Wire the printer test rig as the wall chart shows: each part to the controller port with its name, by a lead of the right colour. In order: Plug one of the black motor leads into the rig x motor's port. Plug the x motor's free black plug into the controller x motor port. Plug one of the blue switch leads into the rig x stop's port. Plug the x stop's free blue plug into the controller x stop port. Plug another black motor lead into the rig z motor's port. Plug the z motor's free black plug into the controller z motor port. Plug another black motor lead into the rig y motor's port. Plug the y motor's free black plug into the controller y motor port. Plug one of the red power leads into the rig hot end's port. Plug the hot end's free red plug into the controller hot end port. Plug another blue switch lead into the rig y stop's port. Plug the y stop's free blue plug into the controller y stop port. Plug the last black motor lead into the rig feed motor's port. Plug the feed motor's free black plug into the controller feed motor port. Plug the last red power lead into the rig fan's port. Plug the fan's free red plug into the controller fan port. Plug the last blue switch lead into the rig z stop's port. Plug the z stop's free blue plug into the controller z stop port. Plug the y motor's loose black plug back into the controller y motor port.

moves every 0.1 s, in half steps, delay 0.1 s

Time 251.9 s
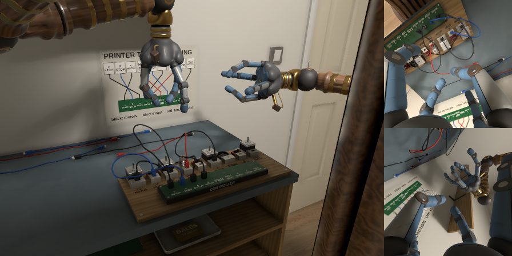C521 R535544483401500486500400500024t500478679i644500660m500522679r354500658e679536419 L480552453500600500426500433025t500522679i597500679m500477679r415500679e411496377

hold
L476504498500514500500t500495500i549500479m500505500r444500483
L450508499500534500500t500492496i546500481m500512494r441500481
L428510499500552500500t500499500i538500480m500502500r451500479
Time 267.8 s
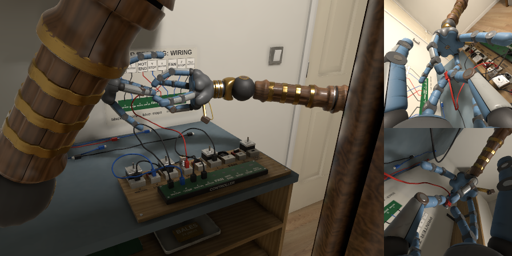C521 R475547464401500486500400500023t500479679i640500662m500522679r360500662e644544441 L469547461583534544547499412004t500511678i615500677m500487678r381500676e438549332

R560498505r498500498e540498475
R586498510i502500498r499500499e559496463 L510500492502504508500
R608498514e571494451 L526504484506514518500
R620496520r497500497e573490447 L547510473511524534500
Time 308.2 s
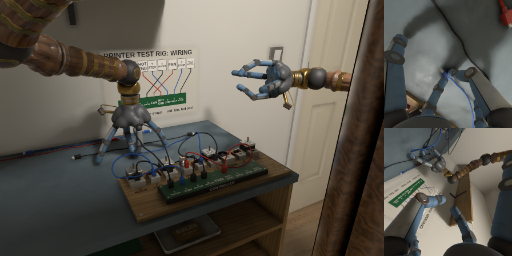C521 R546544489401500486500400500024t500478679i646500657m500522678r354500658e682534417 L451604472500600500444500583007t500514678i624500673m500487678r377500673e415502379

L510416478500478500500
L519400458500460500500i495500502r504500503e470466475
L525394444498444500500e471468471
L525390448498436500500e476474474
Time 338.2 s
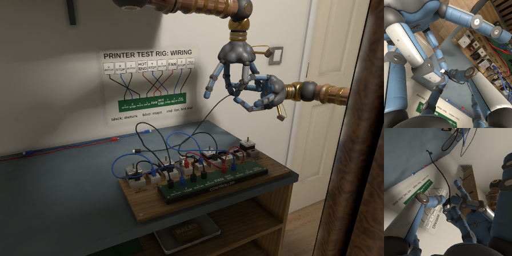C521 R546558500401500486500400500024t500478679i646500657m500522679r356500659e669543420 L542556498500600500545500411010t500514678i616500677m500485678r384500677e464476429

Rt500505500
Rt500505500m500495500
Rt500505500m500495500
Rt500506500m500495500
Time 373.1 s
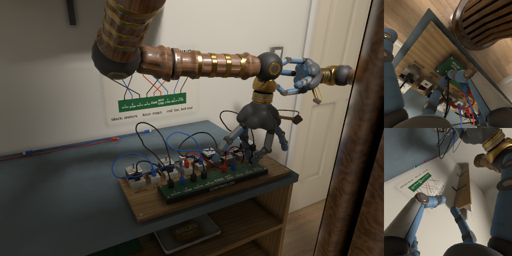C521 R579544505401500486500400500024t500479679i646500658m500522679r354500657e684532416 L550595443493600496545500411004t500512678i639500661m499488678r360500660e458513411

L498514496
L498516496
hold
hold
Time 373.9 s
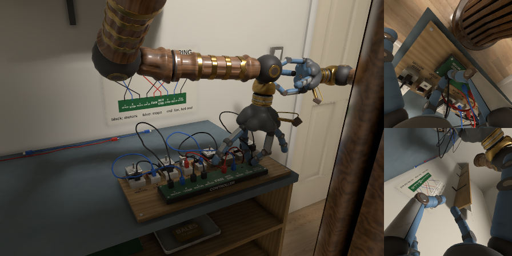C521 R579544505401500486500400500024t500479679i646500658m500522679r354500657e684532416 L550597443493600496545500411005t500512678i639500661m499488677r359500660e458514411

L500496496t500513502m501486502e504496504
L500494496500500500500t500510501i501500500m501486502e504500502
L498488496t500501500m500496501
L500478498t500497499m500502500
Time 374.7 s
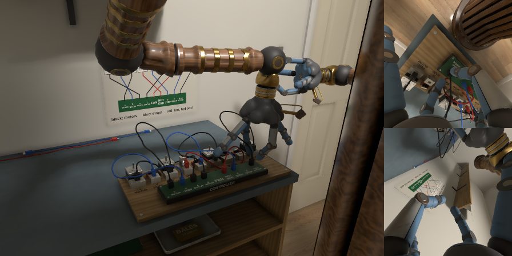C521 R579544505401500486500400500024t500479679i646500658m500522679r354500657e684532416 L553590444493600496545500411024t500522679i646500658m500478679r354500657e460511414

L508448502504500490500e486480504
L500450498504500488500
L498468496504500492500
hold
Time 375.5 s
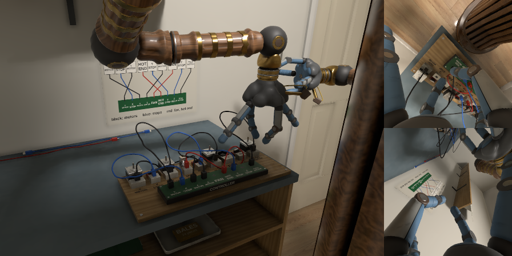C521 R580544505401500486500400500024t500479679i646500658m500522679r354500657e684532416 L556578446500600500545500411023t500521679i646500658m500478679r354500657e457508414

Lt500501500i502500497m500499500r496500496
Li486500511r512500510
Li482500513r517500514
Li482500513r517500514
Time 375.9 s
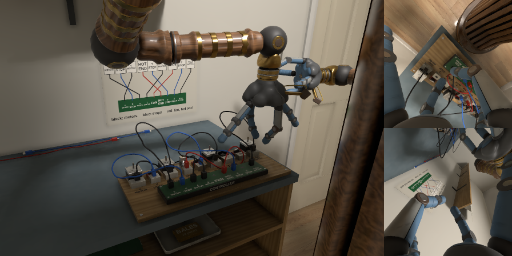C521 R579544505401500486500400500024t500479679i646500658m500522679r354500657e684532416 L556578446500600500545500411025t500522679i641500662m500478679r357500661e457508414

Li481500511r514500510
L498498498i483500509r507500504
Li486500507r502500501
Li489500504r498500498
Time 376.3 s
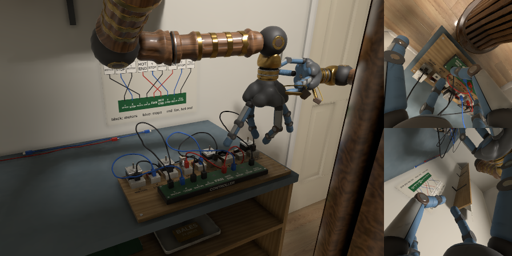C521 R580544505401500486500400500024t500479679i646500658m500522679r354500657e684532416 L556578446500600500545500411025t500522679i620500675m500478679r374500673e457508414

Li492500502r493500496
Li494500501
Li493500501
Li493500501r497500498
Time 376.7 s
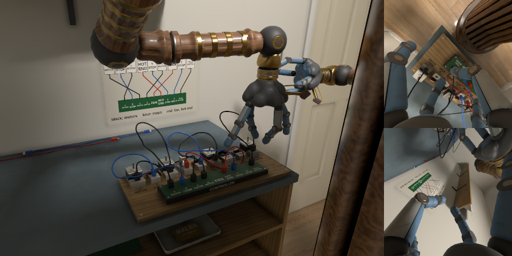C521 R579544505401500486500400500024t500479679i646500658m500522679r354500657e684532416 L556578446500600500545500411025t500522679i608500679m500478679r374500673e457508414

Li496500500r493500495
Li493500501r495500496
Li493500500r499500499
Li492500500r499500500
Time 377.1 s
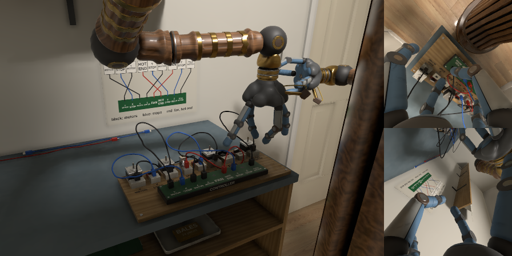C521 R579544505401500486500400500024t500479679i646500658m500522679r354500657e684532416 L556578446500600500545500411025t500522679i599500680m500478679r372500672e457508414

Li493500500r497500498
Li493500500r498500498
Li493500499r504500502
Li493500499r507500504
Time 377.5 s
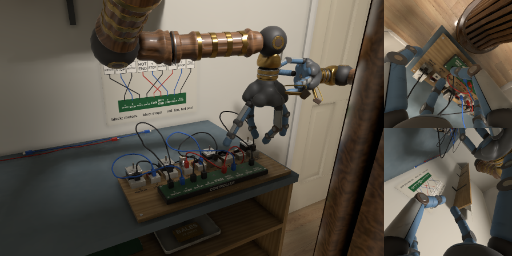C521 R579544505401500486500400500024t500479679i646500658m500522679r354500657e684532416 L556578446500600500545500411025t500522679i590500680m500478679r372500672e457508414

Li494500499r509500504
Lr507500503
Lr506500502
Lr507500502
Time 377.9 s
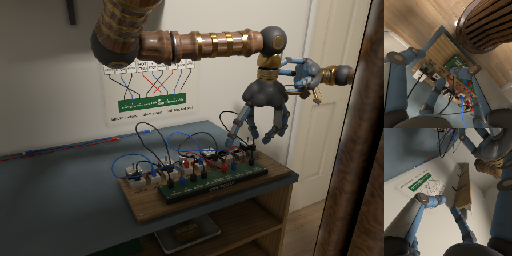C521 R579544505401500486500400500024t500479679i646500658m500522679r354500657e684532416 L556578446500600500545500411025t500522679i583500679m500478679r381500676e457508414

Lr507500502
R500498498 L500494498r508500502
R508498502 L498474500r508500502
R518498506 L494450504500502500500r508500502
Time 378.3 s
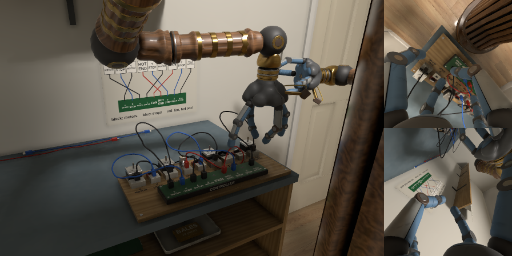C521 R580544505401500486500400500024t500479679i646500658m500522679r354500657e684532416 L556578446500600500545500411025t500522679i583500679m500478679r390500678e457508414

R522498506 L480430510500514500500r508500501e484456516
R520498506 L464424513500530500500r507500501e470442513
R510496504 L442442519500552500500r506500500e454444501
L424466521500570500500r507500500e442450487
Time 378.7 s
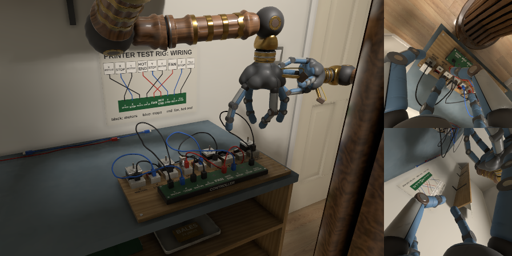C521 R584544508401500486500400500024t500479679i646500658m500522679r354500657e684531418 L550563449500600500529500404025t500522679i583500679m500478679r401500680e449496416

R498498496 L416478520498578500500r506500500e440454481
L416480520498578500500r507500500e442454479
L418482520500576502500r507500500e446456477
L422482521500576502500r507500499e448458475
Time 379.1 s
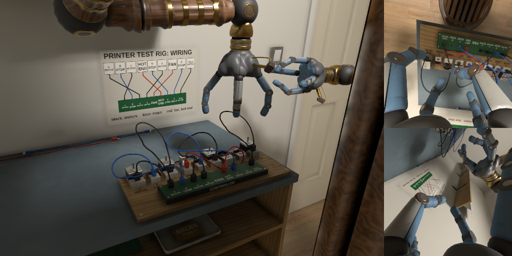C521 R584544508401500486500400500024t500479679i646500658m500522679r354500657e684531417 L534559454501600500478500402025t500522679i583500679m500478679r407500680e438488412

L422484521500574500500r506500499e452462473
L422484521500574500500r505500499e455464471
L420482519500574502500e460464473
L420482519500574502500e462464473
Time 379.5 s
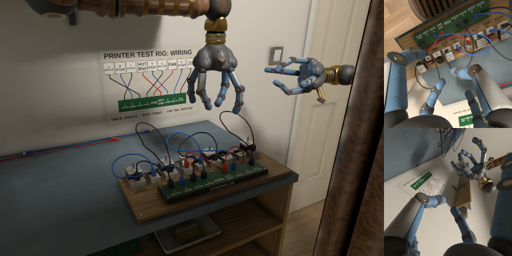C521 R585544508401500486500400500024t500479679i646500658m500522679r354500657e684531417 L515555459500600500423500436025t500522679i583500679m500478679r416500679e425478403

L430484517500568500500r501500500e468470475
L448486513500550500500
L468492507500530500500
L486496502502514500500
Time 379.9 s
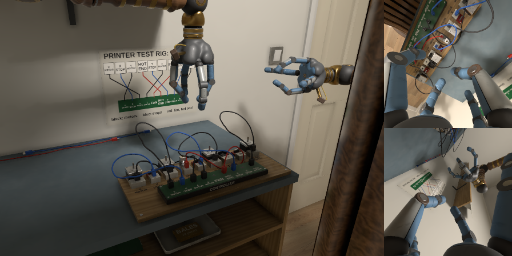C521 R584544508401500486500400500024t500479679i646500658m500522679r354500657e684531417 L501552463500600500403500476025t500522679i583500679m500478679r417500679e419473398

hold
hold
L474506492t500498500i523500499m500502500r477500498
L444512487t500497499i563500479m500505498r437500479
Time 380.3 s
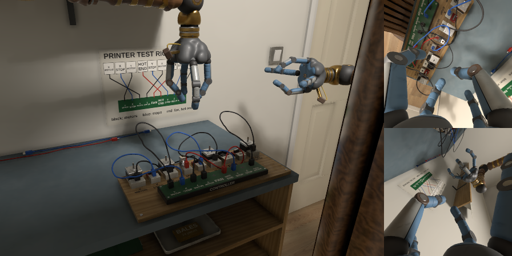C521 R585544508401500486500400500024t500479679i646500658m500522679r354500657e684531417 L500552463500600500402500480025t500522679i583500679m500478679r417500679e417473396

L410522480t500487493i554500482m500520489r446500482e459502447
L384528476t500497500i537500480m500503500r462500480
L370530474t500491495i508500494m500513493r492500494
L372534474t500506504i506500495m500491506r494500495e455508421
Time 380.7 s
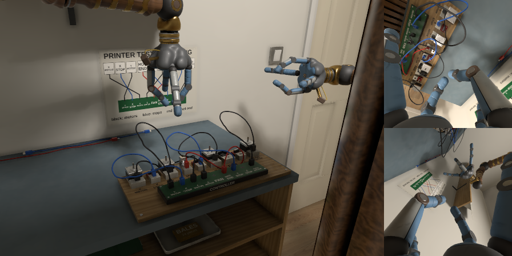C521 R584544508401500486500400500024t500479679i646500658m500522679r354500657e684531417 L482556460500600500402500480004t500513675i640500662m500490673r360500662e409474385

L380542478t500498499i501500499m500503499r500500499e467508433
L394554488498500502500t500490494i496500503m500515490r501500500e479518450
L420576509492498498500t500500501i501500499m500501500r497500497e502534490
L443592531486496494500t500506504m500490505r497500497
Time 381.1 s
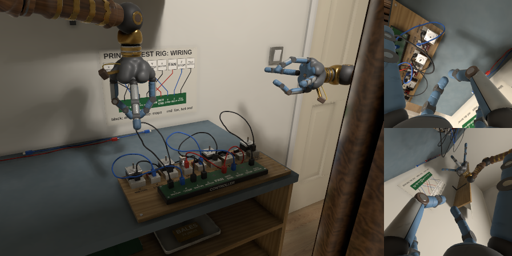C521 R584544507401500487500400500024t500479679i646500658m500522679r354500657e684531417 L453568456501600499402501480000t500510674i642500661m500494672r361500664e401479369

L455578555482488494500m500488507r493500493
L461556571484478496500t500504502
L465538571484472498500
L469526559482470500500e562514585
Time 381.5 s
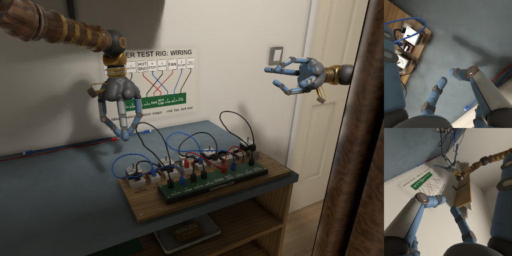C521 R584544508401500486499400500024t500479679i646500658m500522679r354500657e684531418 L443584469508599485405503468015t500517679i645500658m500483679r360500663e412488384

L479524542486476500500e555510567
L492534518e537518539
L500538502500496502500
L502524498
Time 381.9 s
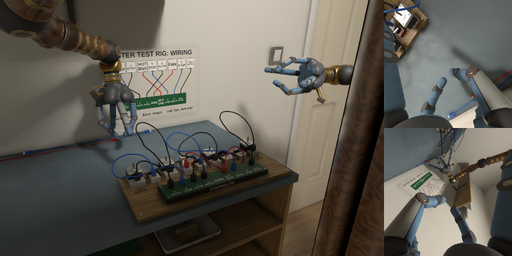C521 R584544508401500486500400500024t500479679i646500658m500522679r354500657e684531417 L439592476511597477411500455015t500518679i646500658m500482679r360500663e420491393

L500510498
hold
hold
hold
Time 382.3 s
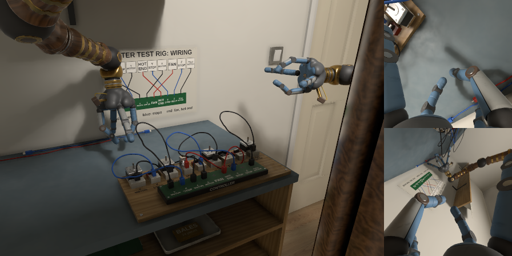C521 R584544508401500486500400500024t500479679i646500658m500522679r354500657e684531417 L439594476511597478411500454015t500518679i646500658m500482679r360500663e420492393

L500498496
L500502496
L502514498
L502522500
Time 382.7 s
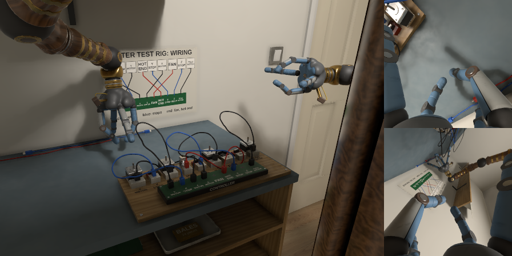C521 R584544508401500486500400500024t500479679i646500658m500522679r354500657e684531417 L439595476511597478411500454015t500518679i646500658m500482679r360500663e421493393

L502522498
L502518498
L500514498r494500495
L500510492r495500495
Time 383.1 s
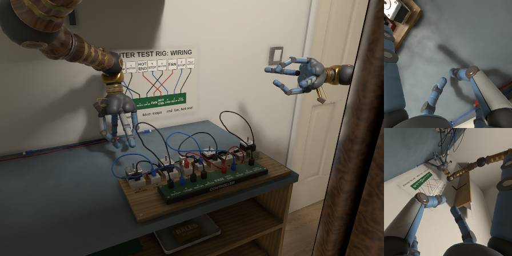C521 R584544508401500486500400500024t500479679i646500658m500522679r354500657e684531417 L440599477511597478411500454015t500518679i646500658m500482679r358500661e422495394

L504506484
L510502474r501500501
L517502462r503500502e486502484
L521502454r502500501e484502482
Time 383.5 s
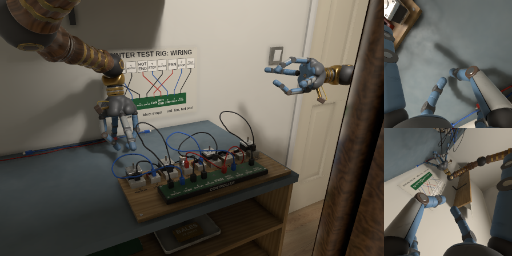C521 R584544508401500486500400500024t500479679i646500658m500522679r354500657e684531417 L441600475510597480411500454015t500518679i646500658m500482679r353500657e420496391

L521502454e486502478
L519502458r503500502
L513502468r503499501
L506496480r503499501
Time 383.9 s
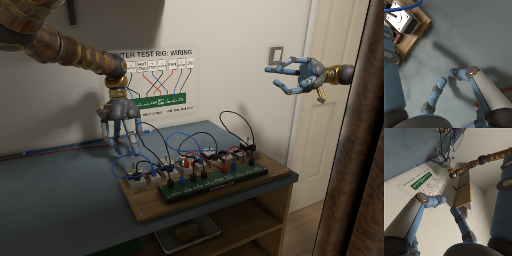C521 R585543508401500486500400500024t500479679i646500658m500522679r354500657e684531417 L445600466510598480411500454015t500518679i646500658m500482679r356500659e415495384

L502484492r496499495
L498476500498502498500r494500493
L496478506506502502500r492500492
L488482518510500506500r497500497
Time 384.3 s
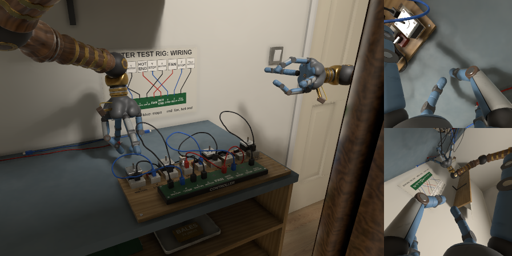C521 R584544508401500486500400500024t500479679i646500658m500522679r354500657e684531418 L446598465510597480411500455015t500518679i646500658m500482679r358499661e414494383

L475482546512498506500r497500498e508486518
L467482559514492506500e513488530
L471482551514476508500r495500496e508490516
L481484528514454510500e500514494
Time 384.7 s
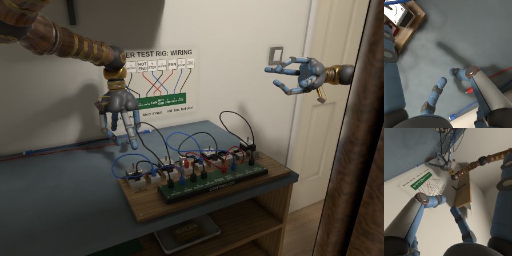C521 R584544508401500486500400500024t500479679i646500658m500522679r354500657e684531417 L441594474506599489412500453015t500518679i646500658m500482679r356500660e414491385

L494486504514436510500e499556464
L502488486512424508500e499566456
L504482478506416506500
L498484488502416502500
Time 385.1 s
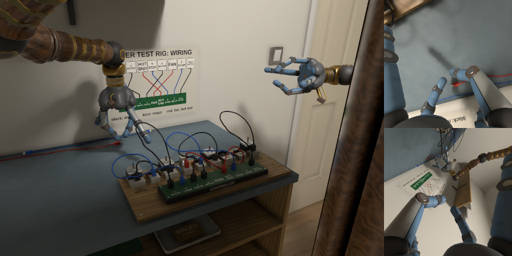C521 R584543507401500486500400500024t500479679i646500658m500522679r354500657e684531417 L439590477500600499449500414016t500518679i646500658m500482679r355500659e413501377

L484496520500416500500
L471510545500416500500e533514541
L467516557500418500500e539506553
L469516553500426500500e539504553
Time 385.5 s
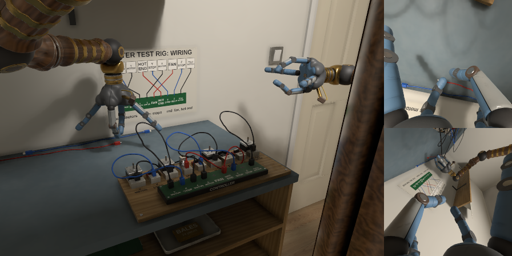C521 R585544508401500486500400500024t500479679i646500658m500522679r354500657e684531418 L436590481500600500505500400016t500518679i646500658m500482679r356500659e416504380

L475514538500444502500e533502543
L484508524502466502500
L492500510504486502500
hold
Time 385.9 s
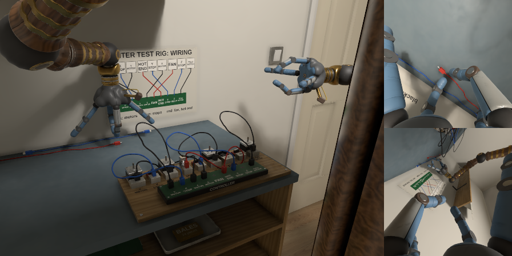C521 R584544508401500486500400500024t500479679i646500658m500522679r354500657e684531417 L430593491501600499547499412016t500518679i646500658m500482679r356500659e423505389

L500498496502500500500
hold
hold
hold
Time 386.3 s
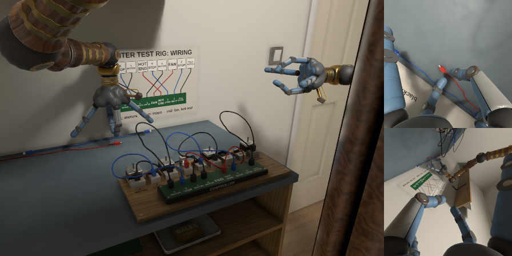C521 R584544508401500486500400500024t500479679i646500658m500522679r354500657e684531417 L430593491500600500549500413016t500518679i646500658m500482679r356500659e423505388

L494516514500504500500t500504500m500496500
L490534526500506500500
L496542518t500503500
L498538504
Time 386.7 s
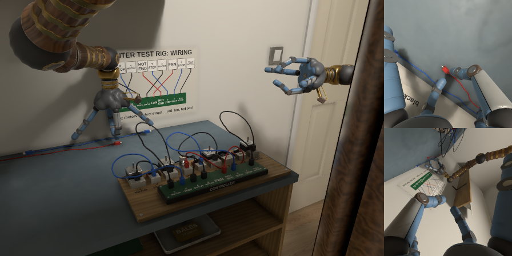C521 R585544508401500486500400500024t500479679i646500658m500522679r354500657e684531417 L429600496501600499546499411023t500521679i646500658m500479679r356500659e428506393

L498528496
L500520496
L500512496
L498508496
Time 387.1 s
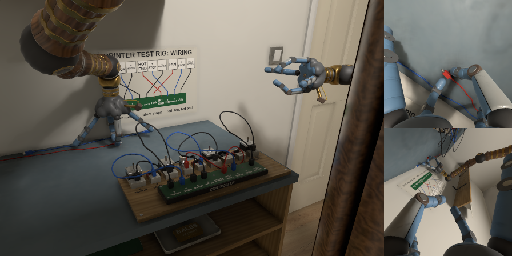C521 R584544508401500486500400500024t500479679i646500658m500522679r354500657e684531417 L429605495500600500546499411023t500521679i646500658m500479679r356500659e430508394

hold
L500500498
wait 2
Lt500496500m500504500
hold
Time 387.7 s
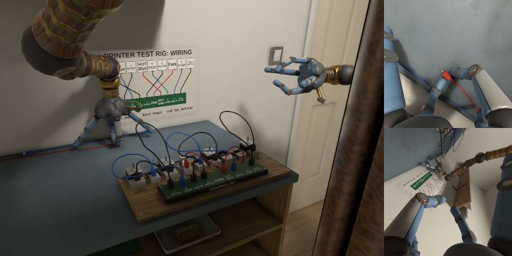C521 R584544508401500486500400500024t500479679i646500658m500522679r354500657e684531417 L429605496500600500546500411022t500521679i646500658m500479679r356500659e430508394

L500502496t500495500m500505500
Lt500495500m500505500
Lt500496500m500504500
Lt500496500m500505500
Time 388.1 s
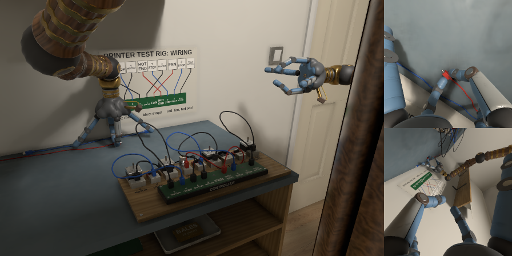C521 R585544508401500486500400500024t500479679i646500658m500522679r354500657e684531417 L429605495500600500546500411010t500515679i646500658m500485679r356500659e430508394

Lt500499499m500502499
Lt500495497i496500503m500508496r501500500
Lt500491494i492500506m500513492r505500504
Lt500490494i492500506m500514491r508500507
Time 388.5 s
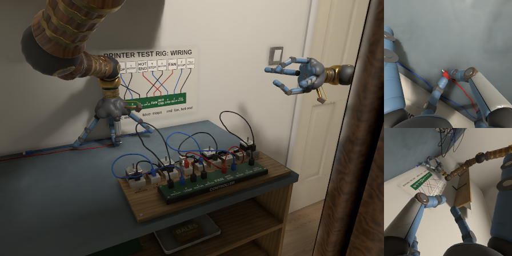C521 R584544508401500486500400500024t500479679i646500658m500522679r354500657e684531417 L429605496500600500546500411007t500514678i642500661m500487678r360500663e430508394

Li492500506m500514492r507500506
Lt500491495i492500506r506500504
Li492500505m500513493
Li492500505r503500502
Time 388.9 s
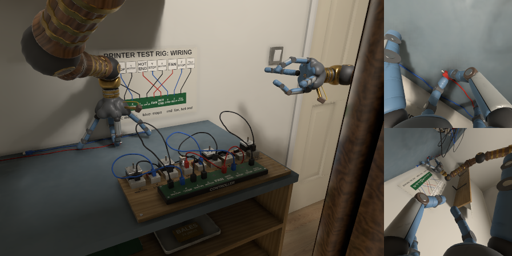C521 R584544508401500486500400500024t500479679i646500658m500522679r354500657e684531417 L429606495500600500546500411007t500513678i633500667m500487678r370500670e430509394

Li492500505
L498494498i492500505
L498484498i492500505
L508462494i491500504
